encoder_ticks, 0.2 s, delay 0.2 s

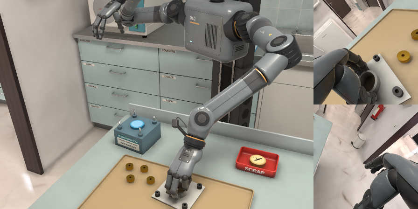R joints 38 71 -5 139 71 -103 58, 477 -225 1187, 1 0 -100, 100 0 1, 96, tips 17 -13 122, 29 106 123, 6 107 125, -18 107 121. L joints 64 76 -91 86 55 -36 69, 670 438 888, 0 -1 -100, -95 -32 0, 46, tips 16 -14 123, 26 -77 125, 6 -77 125, -13 -40 61. Torso joints 669. Base. Camera 1141 962 1570, -53 -70 -49, -78 62 -3
2482,2856,1989,3630,2852,872,2710,96,17,-13,122,29,106,123,6,107,125,-18,107,121,2781,2917,1014,3026,2674,1637,2829,46,16,-14,123,26,-77,125,6,-77,125,-13,-40,61,669,0,0,2048

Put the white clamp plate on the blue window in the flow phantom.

2480,2856,1992,3631,2853,872,2709,96,17,-13,122,29,106,124,6,107,125,-18,107,121,2804,2946,1027,3061,2701,1609,2803,31,18,-34,120,25,-66,123,6,-68,123,-13,-41,58,669,0,0,2048
